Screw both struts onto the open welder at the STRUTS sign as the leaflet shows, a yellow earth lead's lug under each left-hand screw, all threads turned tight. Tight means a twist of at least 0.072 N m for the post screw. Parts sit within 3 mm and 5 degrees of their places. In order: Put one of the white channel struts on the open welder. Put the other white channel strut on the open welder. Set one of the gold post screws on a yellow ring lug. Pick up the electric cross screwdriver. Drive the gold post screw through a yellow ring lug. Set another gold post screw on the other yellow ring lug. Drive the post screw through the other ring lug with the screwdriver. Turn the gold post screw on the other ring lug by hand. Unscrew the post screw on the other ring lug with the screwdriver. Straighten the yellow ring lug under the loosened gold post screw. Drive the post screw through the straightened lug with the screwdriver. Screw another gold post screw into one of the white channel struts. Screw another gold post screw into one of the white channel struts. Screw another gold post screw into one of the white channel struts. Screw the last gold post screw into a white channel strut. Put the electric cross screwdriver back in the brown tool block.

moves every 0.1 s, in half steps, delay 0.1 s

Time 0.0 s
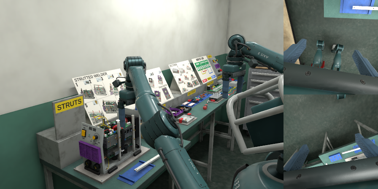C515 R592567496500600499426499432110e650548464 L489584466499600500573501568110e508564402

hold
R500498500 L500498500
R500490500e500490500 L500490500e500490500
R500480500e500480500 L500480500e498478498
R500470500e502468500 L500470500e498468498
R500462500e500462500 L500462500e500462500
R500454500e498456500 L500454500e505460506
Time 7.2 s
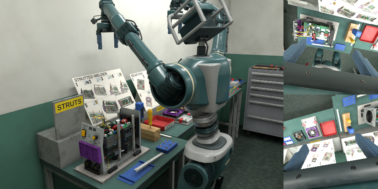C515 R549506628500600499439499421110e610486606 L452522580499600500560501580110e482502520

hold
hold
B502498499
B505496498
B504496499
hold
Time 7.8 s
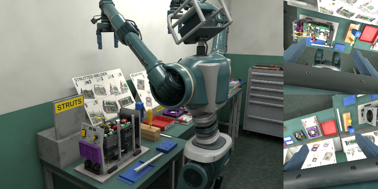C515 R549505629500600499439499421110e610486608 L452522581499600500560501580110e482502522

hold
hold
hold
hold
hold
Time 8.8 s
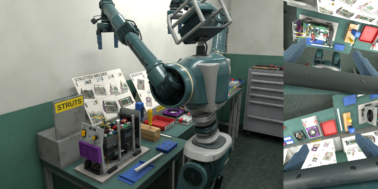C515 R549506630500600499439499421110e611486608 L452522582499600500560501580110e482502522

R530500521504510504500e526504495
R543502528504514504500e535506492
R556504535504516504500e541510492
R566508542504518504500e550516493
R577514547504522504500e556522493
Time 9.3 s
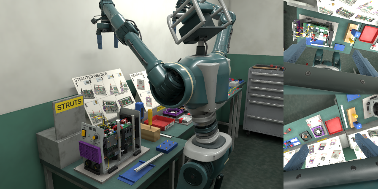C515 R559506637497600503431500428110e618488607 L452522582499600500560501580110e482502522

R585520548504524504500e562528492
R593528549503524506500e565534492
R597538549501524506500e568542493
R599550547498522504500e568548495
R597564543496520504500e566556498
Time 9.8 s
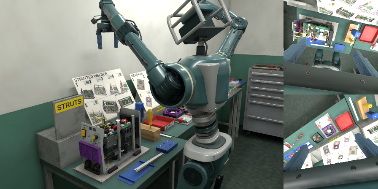C515 R582514649493600505417497444110e634496606 L452522582499600500560501580110e482502522

R592576541494518505500e562562500
R582586536494516503500
R569596531492512503500
R553602527490508501500
R537606525490504501500e532576517
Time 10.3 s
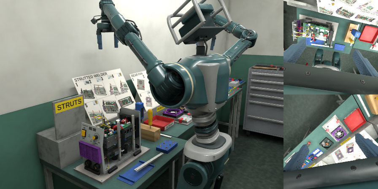C515 R603536659489599501411490456110e650514606 L452522582499600500560501580110e482502522

R520608520492498499500e524578522
R504606516492494499500e517578526
R489598511492490499500e507572529
R477590508496486496500e497564532
R466584505498484496500e491560533
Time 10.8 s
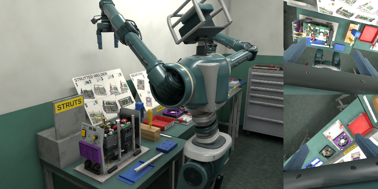C515 R604563663489599493413487453110e656533612 L452522582499600500560501580110e482502522

R458574504500482496500e487556533
R454562503502482496500e481546534
R452552501504480496500e479536532
R454542501504480496500e481532528
R456534500506482495500e479524528
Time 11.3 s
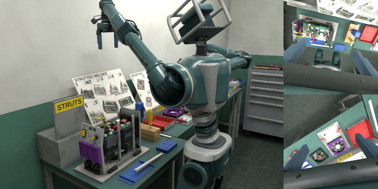C515 R593580664495600493422491438110e652547621 L452522582499600500560501580110e482502522

R460528500506484495500e478518526
R464520500506486495500e482512522
R470514499506488497500e484508518
R476512498506490497500e487504513
R482508500504492498500e491504511
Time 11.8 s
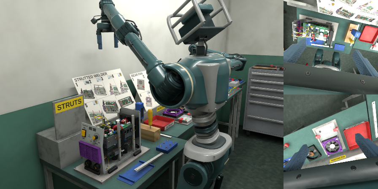C515 R583586664499600498431498428110e647551627 L452522582499600500560501580110e482503523

R490504501e497502506
R494502501502498500500e500502502
Re502500500
hold
hold
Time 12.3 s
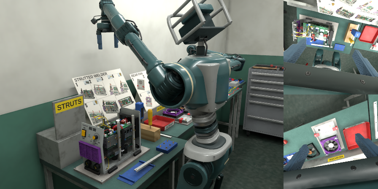C515 R581587663500600500433500426110e645552628 L452522582499600500560501580110e482503523

hold
R492506499500500500460 L499508490500500500460
R482516498500500500460 L500516478500498500460
R463530494500500500460 L498530460500496500460
R449544489 L501544448502492502460
R434556482500498500500 L506558435502484504460
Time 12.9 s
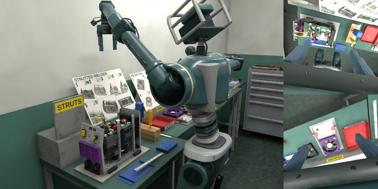C515 R577590663500600499433500426110e644551630 L452526578499600499559501581088e477499513

R427562477500498500460 L509568427502476504460
R421566474500498498460 L513576424505470506464e477490390
R417568472502498498460 L517582424507466507500e488494395
R416568468502498500460 L523586427507464507500
R418568466500498500467 L525588429507462507500e482520415
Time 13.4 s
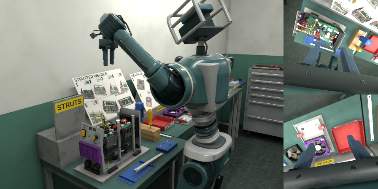C515 R558607657502600500434501425071e631552639 L454544559493600503540500592043e470496484

R418568464 L530590435507462507500e481526428
R418570464e420516528 L532592441507464505500e478536438
R420570464e418518522 L537592446507464505500e479536452
R420568464500502502500 L541592452506464503500e476540462
R420570460 L546594457506464503500e480532480
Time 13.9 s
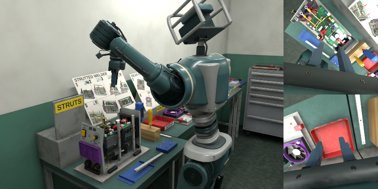C515 R537625647502600500435501424038e610557646 L462568543485599506507495600034e465503465

R422572459500502502500 L551596463506462501500
R424574461 L553594471504462500500e477524516
R428576463500500504500 L558594476504464498500e473526537
R438572466 L561594484502464496500e476518561
R451566473 L563594490501464494500e482514582
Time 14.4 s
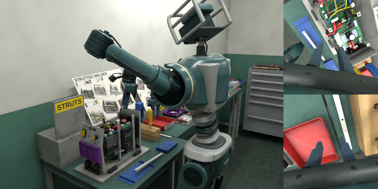C515 R517644637501600500434501425038e588566647 L476593534482598506475490596034e459511467

R470560485 L564592496499464492500e486520600
R487552493 L566592502497464492500e485534614
R498542498 L567590509497464492500e490550622
R500532500 L568588515497464492500
R500518502 L566588522495464492500
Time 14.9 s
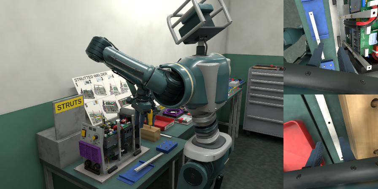C515 R510659632500600500434500425038e578574644 L493617534486599499446493584034e455518494

L567588526495464494500
L563588528497466494500
L559588530498470496500
L549586527498478496500e529584566
L536580523500486498500
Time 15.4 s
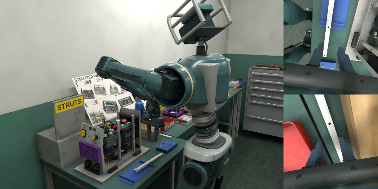C515 R510661633500600500434500425038e578575643 L509641541492599492423499563034e458541521

L519568512
L509556505500498500500
L500542502
L500532500e500534496
L500518500e495522492
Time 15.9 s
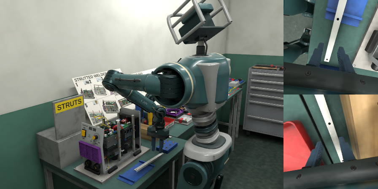C515 R510661633500600500434500425038e578575643 L514658544494599491419500558034e463556528

hold
hold
L500500500
hold
L498508500502500500500e495512492
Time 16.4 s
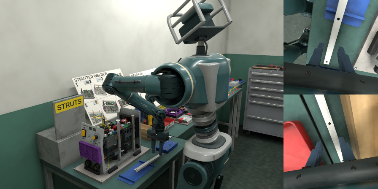C515 R510661633500600500434500425038e578575643 L514660544494599491419500558034e463559528

L498516500502502500500e495526488
L500520500e495532486
R498500500500502500500 L498520500e495528486
L500518500e495526486
L500516500e497524488
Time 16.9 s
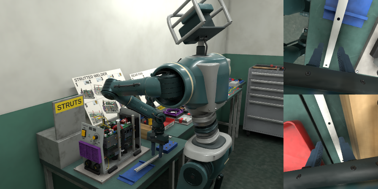C515 R510661633500600500433500426038e578575643 L514664544494599492419499559034e462565525

L500510500
hold
hold
L500500500502500500466
hold
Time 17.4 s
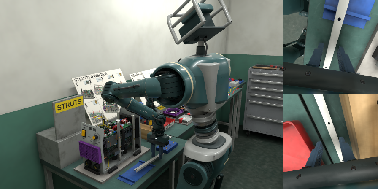C515 R510661633500600500433500426038e578575643 L514666544494599492419499559034e461568524

hold
hold
hold
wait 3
L500488500
L500474500
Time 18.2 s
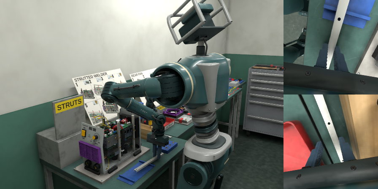C515 R510661633500600500433500426038e578575643 L514666544494600493419499559015e461568523

L500460500
L500452500
L496436500
L492420501500500498500
L486404503502502498500
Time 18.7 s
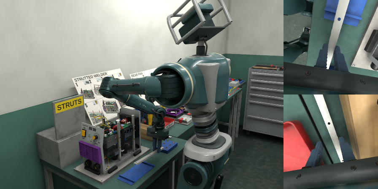C515 R510661633500600500433500426038e578575643 L514655544494600493419499559015e459561522

L480396504502502498500e481414468
L474394505502502496500
L466396505502502496500
L459400508502502496500
L453402511502502498500
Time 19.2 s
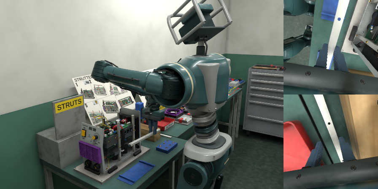C515 R510661633500600500433500426038e578575643 L508628545497600496420500560015e453540511

L445406513502502498500
L439410514502500498500
L431416517e498462434
L426422519502500500500e500468444
L418430524
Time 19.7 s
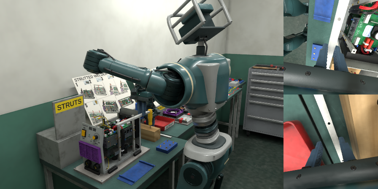C515 R509661633500600500433500426038e578575643 L493604548499600498420501560015e451528492

L412438527500498500500
L406452529500496500500
L403466532502498502500
L411490531
L422510528
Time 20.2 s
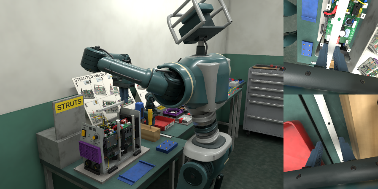C515 R510661633500600500433500426038e578575643 L470589555500600499420501559015e450526484

L446532521500498502500e495518513
L465544513e497514510
L484544506
L494532503
L500516502
